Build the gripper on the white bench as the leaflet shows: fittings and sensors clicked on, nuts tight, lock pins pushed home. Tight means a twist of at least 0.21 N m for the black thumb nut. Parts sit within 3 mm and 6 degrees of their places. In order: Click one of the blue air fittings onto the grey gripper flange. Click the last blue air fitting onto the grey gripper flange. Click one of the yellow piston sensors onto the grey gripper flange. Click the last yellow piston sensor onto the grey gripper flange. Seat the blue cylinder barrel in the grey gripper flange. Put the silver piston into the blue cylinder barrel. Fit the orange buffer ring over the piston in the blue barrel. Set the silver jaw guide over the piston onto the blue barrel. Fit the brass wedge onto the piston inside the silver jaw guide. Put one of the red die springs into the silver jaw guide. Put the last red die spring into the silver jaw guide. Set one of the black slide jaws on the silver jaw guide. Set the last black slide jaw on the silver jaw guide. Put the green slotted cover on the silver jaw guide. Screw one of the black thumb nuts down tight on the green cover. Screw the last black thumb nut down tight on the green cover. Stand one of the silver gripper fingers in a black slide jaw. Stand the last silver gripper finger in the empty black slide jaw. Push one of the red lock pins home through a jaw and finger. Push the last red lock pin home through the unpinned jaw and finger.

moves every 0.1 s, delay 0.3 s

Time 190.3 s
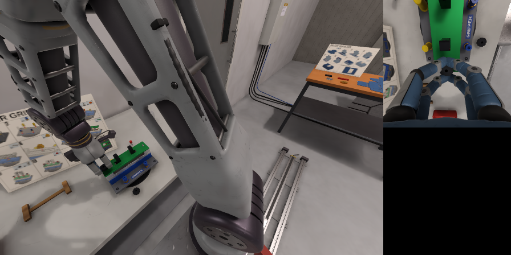C541 R415614318498600503568504426000t520495646i518502646m482504645r482498645e476481293

R500501500498559502500
R501501500498558502500
R501502500498558502500
R501502500498559501500
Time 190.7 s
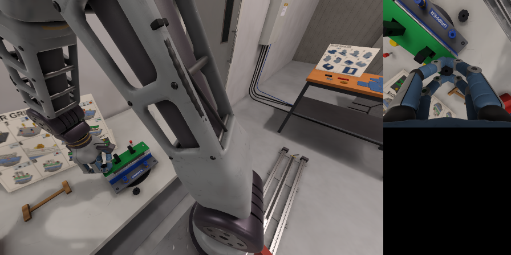C541 R415614318498600503491503400000t520494646i518502645m482504646r482498645e476481293

R502501500498559501500t499509496
R502501499499559502500m500487494
R502501499499559502500
R502501499498558502500
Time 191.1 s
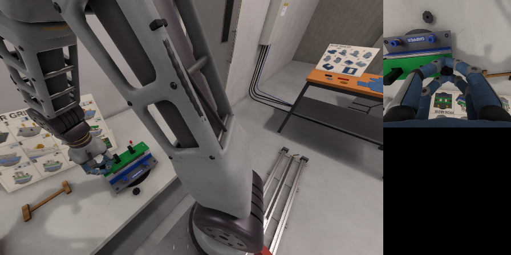C541 R415614318498600503420500440000t520493646i518501645m482504646r482499645e476481293

R502501499498558501500
R501501499499559501500
R501501498499559501500
R501501498499558502500
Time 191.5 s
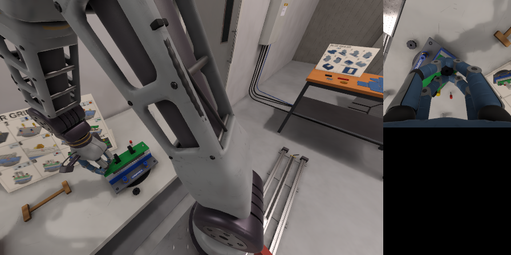C541 R415614318497600503402497518000t519494646i518502645m482506647r482499645e476481293

R501501499498558502500
R501501499498559502500
R500501499499559502500
R500501499499559502500
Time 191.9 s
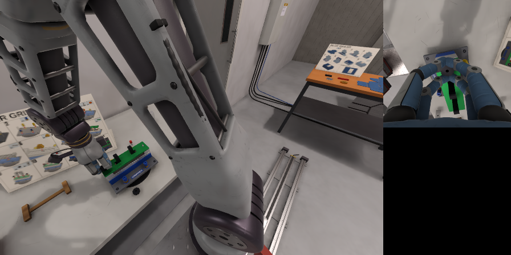C541 R415614318498600503448496585000t519494646i518502645m482507647r482500645e476481293

R500501499499558502500
R500501499498558502500
R500501499498559502500
R501500499499559502500
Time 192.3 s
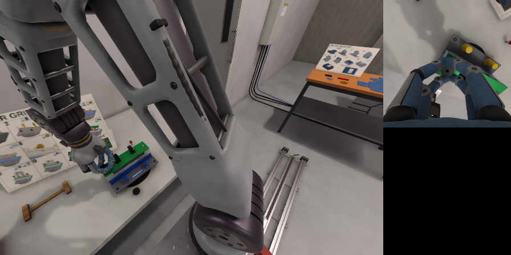C541 R415614318498600503529498596000t519494646i518502645m482507647r482500644e476481293

R500500499499559501500
R500501499499558502500
R500501499499555502500
R500500499499535501500
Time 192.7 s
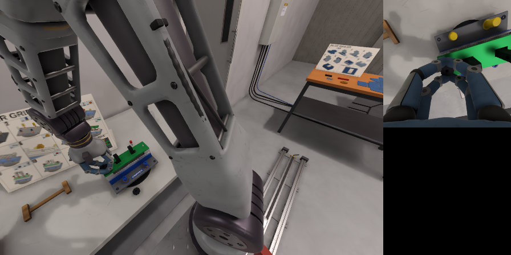C541 R415614318498600503590501543000t519494646i518502645m482507647r482500644e476481293

R500500499499514500500
hold
hold
hold
